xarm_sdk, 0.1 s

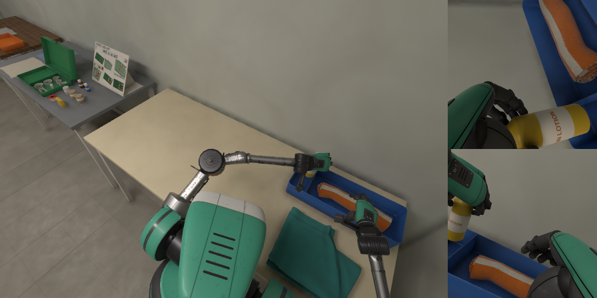R 585 -280 1004, 40 27 -87, 91 1 42, 91, tips 15 -6 124, 21 99 126, 4 100 125, -13 100 122, -28 98 106. L 727 -96 1003, 69 33 -65, -44 90 0, 42, tips 15 -19 124, 21 -75 125, 4 -76 125, -12 -70 122, -28 -73 109. Base. Camera -19 -139 1761, 54 41 -74, 61 -79 1
right.set_servo_cartesian([584.9, -280.5, 1003.9, 154.3, -14.2, 97.4])
right.set_gripper_position(807)
right.move_thumb(14.6, -6.4, 124.4)
right.move_index(21.2, 99.5, 125.6)
right.move_middle(3.6, 100.0, 125.3)
right.move_ring(-13.0, 100.3, 121.7)
right.move_little(-27.5, 98.2, 105.6)
left.set_servo_cartesian([727.3, -96.3, 1002.6, -179.9, 49.8, -153.9])
left.set_gripper_position(372)
left.move_thumb(15.5, -19.0, 124.1)
left.move_index(20.8, -75.5, 125.3)
left.move_middle(4.3, -76.4, 124.7)
left.move_ring(-12.3, -70.2, 121.6)
left.move_little(-27.8, -72.6, 109.1)
base.move(0.0, 0.0, 0.0)

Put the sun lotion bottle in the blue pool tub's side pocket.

right.set_servo_cartesian([584.6, -279.6, 1004.4, 154.3, -14.1, 97.4])
right.set_gripper_position(804)
right.move_thumb(14.7, -6.0, 124.5)
right.move_index(21.1, 99.4, 125.6)
right.move_middle(3.7, 99.5, 125.3)
right.move_ring(-12.9, 99.9, 121.7)
right.move_little(-27.9, 99.6, 105.3)
left.set_servo_cartesian([731.6, -85.6, 994.6, -179.8, 49.8, -153.8])
left.set_gripper_position(238)
left.move_thumb(14.9, -35.2, 121.0)
left.move_index(21.0, -66.2, 123.2)
left.move_middle(4.6, -69.1, 122.9)
left.move_ring(-12.3, -70.1, 121.7)
left.move_little(-27.7, -72.5, 109.1)
base.move(0.0, 0.2, 0.0)
